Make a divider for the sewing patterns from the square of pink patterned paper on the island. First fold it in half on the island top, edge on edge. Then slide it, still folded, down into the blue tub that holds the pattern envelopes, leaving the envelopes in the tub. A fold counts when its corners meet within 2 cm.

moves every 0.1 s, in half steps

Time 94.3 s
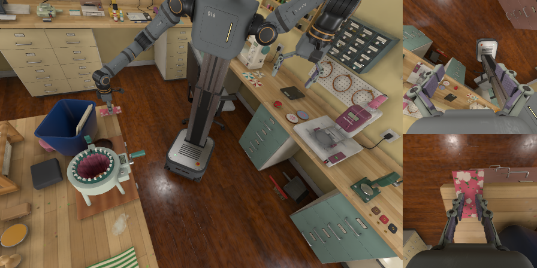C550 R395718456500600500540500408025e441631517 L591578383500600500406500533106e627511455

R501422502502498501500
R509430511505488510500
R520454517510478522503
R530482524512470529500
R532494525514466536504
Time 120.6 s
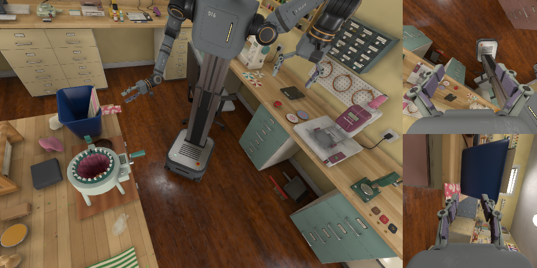C550 R417702470431521430485402485050e476627558 L591578383500600500406500533106e627511455

hold
hold
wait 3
R499500502
hold
hold
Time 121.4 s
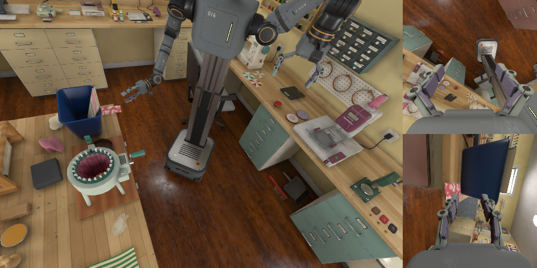C550 R417702470432521430485402485050e476627558 L591578383500600500406500533106e627511455

hold
R501502502
R501510502e501512498 L501508502e500508500
R502526501e501528498 L501526502e500526500
R500544500e501546498 L499544502e501544498
R500558500e501558496 L499558502e502556499
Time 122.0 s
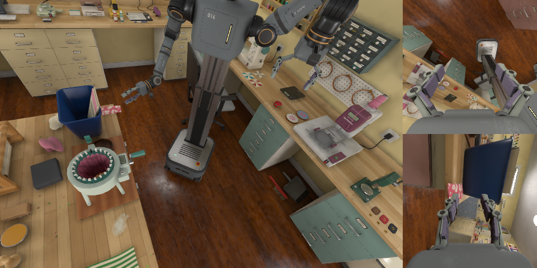C550 R417705470431521430485402485050e476631558 L591581383500600500406500533106e627514455

R499560502e501560498 L499558502e500558500
R501552502e499554502 L501550502e499556502
R501534502e497536503 L501532502e498538501
R501516502
hold
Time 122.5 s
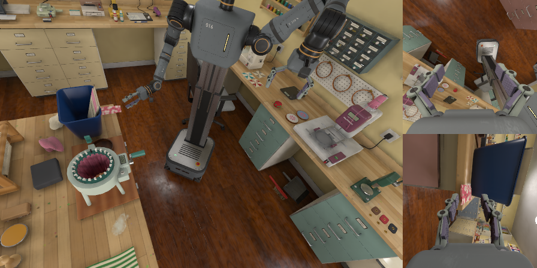C550 R417715470432521430485402485050e476640558 L591590383500600500406500533106e627523455

hold
hold
R490514493491500510500
R482528484483500516500
R474538475479500521500
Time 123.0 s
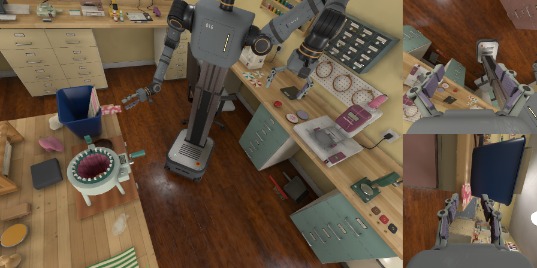C550 R415717469430514430490401490050e477643555 L591590383500600500406500533106e627523455

R473536471480498519494 L499500502
R472528468486498512500
R471518466491500508490
R470510468
R470506470
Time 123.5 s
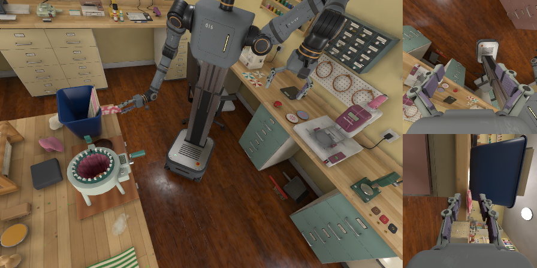C550 R409722463430503428498400498040e476652540 L591591383500600500406500533106e627523455

R477504478500500500500
hold
hold
R500498500500500500460
hold
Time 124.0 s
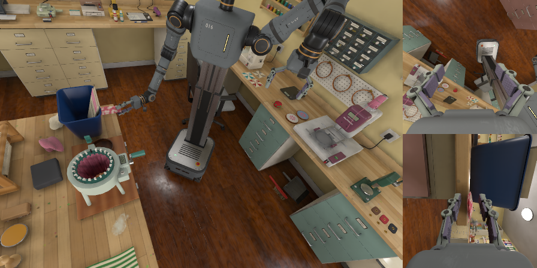C550 R407722460430503428498400498038e474653537 L591591383500600500406500533106e627523455

hold
hold
hold
hold
hold
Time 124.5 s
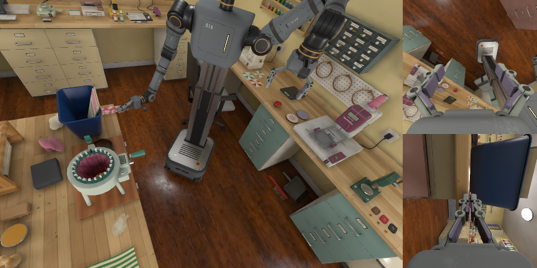C550 R407722460430503428498400498001e474653537 L591591383500600500406500533106e627523455

hold
hold
hold
R521472513499502498500
R539444524499504498500
R545418537496514493500
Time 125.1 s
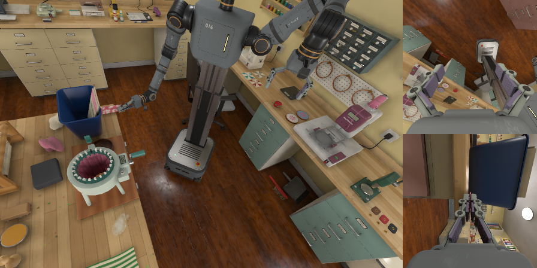C550 R409720461430504429497400498001e475651541 L591591383500600500406500533106e627523455

R540402541491522489500
R522394544486532485500
R508388542484538483500
R493382542483542480500
R484378539483544480500
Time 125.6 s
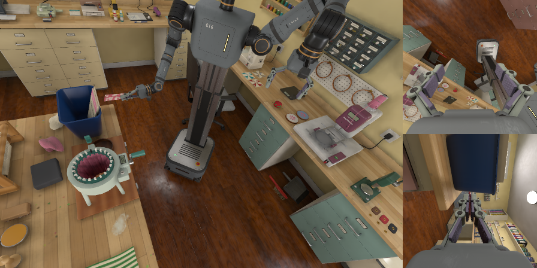C550 R413700469418507444487401507001e479640558 L591591383500600500406500533106e627523455

R473376534483546480500 L499498502
R465378525485546481500
R455382509485548481500
R450388493485548481500
R444394472486548479500
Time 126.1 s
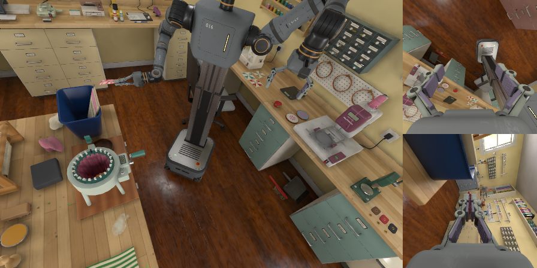C550 R406676473406514469478405523001e464630562 L591591383500600500406500533106e627523455

R441398453486546479500
R438402435485544474500
R436406424484540472500
R434410417483538468500
R430416416481534465500
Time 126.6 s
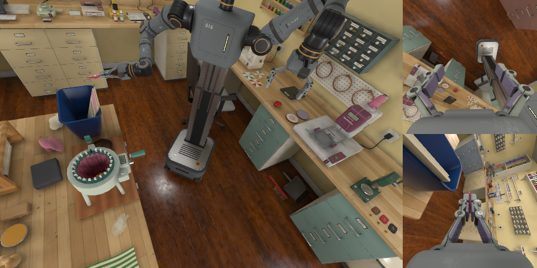C550 R394659461405529494471413540001e439629544 L591591383500600500406500533106e627523455

R427426417480532464500
R426436421478528464500
R424446426476526463500
R425456431476524463500
R427464438476524463500
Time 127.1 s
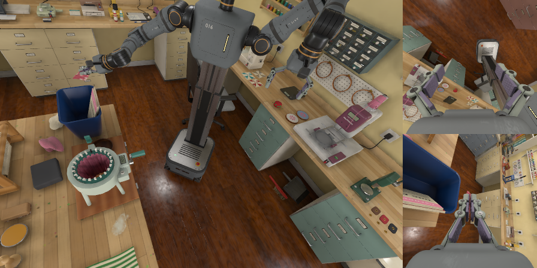C550 R379647446415552507461428558001e430632522 L591591383500600500406500533106e628524455

R432474441476524463500
R437482445476526461500
R445490448478526462500
R453498450481524461500
R463506451483524459500
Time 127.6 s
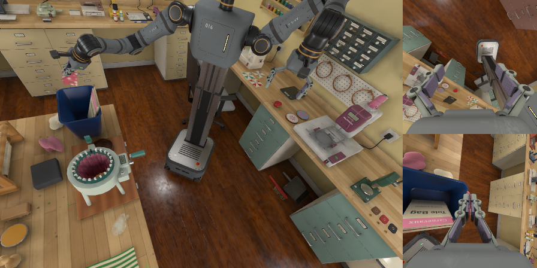C550 R366644435434574512457449575001e429632500 L591591383500600500406500533106e628524455

R470512453483524459500
R476516455485522460500
R485512466490516472500
hold
hold
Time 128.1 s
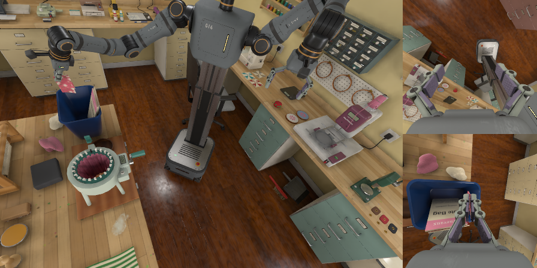C550 R361646427455588512457467584001e429626483 L591591383500600500406500533106e628524455

hold
hold
hold
R501500502
hold
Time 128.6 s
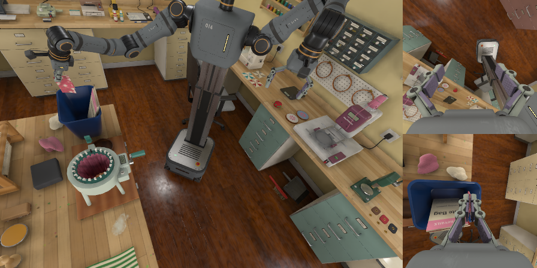C550 R361646426455589512457467584001e429626483 L591590383500600500406500533106e628524455

R502520501
R500554500
R500590500
R500612500
R502622501
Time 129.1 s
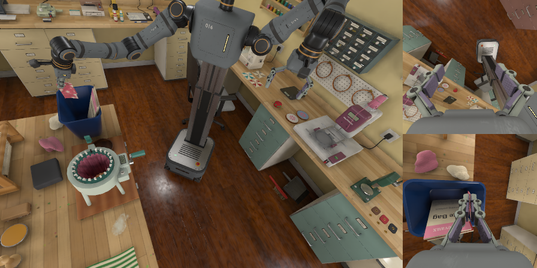C550 R361657426455589512457467584001e431629484 L591590383500600500406500533106e628524455

R502626501
R503624503
R503622505
R503610503
R503594503
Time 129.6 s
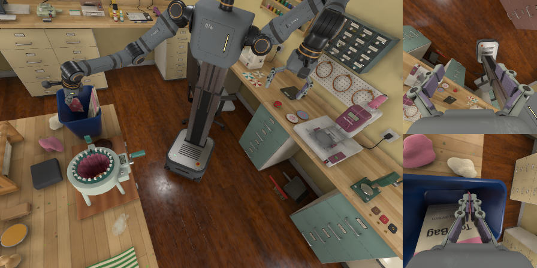C550 R361681426455589513457467584001e436635484 L591590383500600500406500533106e628524455

R503576503
R503558503
R503542503
hold
hold
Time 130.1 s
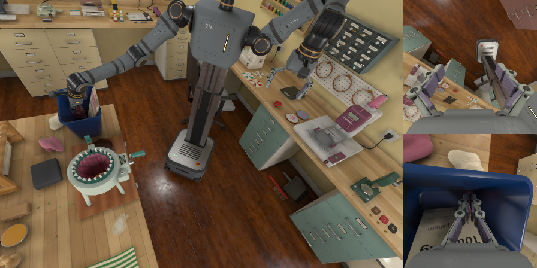C550 R361693426455588512457467584001e438636482 L591591383500600500406500533106e628524455

hold
hold
R502498501
hold
R502498501498500499528
hold
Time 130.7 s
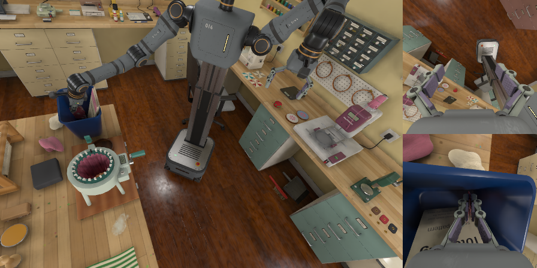C550 R361694426455589512457467584005e438636482 L591591383500600500406500533106e628524455

hold
hold
hold
hold
R507498490
R519498466
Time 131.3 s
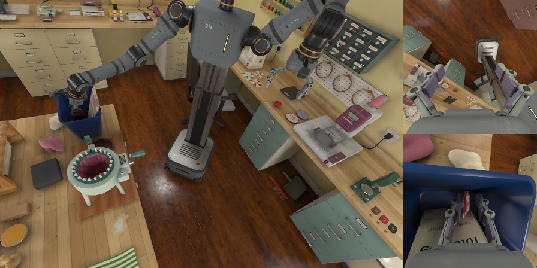C550 R361694426455589511457467584030e438636482 L591590383500600500406500533106e628524455

R532496443
R541496429
R538496436
R526496458
hold
